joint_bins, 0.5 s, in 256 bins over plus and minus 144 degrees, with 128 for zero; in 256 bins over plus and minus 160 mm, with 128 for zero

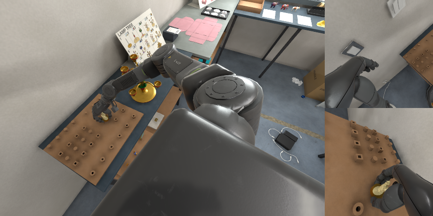R joints 65 38 -101 71 106 -26 -43, 510 -167 25, 0 0 -100, 51 86 0, 27, tips 15 25 124, 24 67 125, 7 67 126, -10 40 66, -22 39 60. L joints 101 44 -57 94 83 -116 46, 445 243 541, -26 0 -97, -97 0 26, 96, tips 15 12 123, 21 -106 124, 4 -106 125, -13 -107 122, -28 -104 102. Torso joints 380. Base. Head -55 57. Camera 34 -57 699, 31 -45 -84, -82 -58 0

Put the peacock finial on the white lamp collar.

128 128 128 128 128 128 128 22 129 146 121 127 120 125 127 116 124 128 128 126 129 128 126 128 128 128 128 128 128 128 255 128 128 128 128 128 128 128 128 128 128 128 128 128 128 128 128 128 128 128 128 128
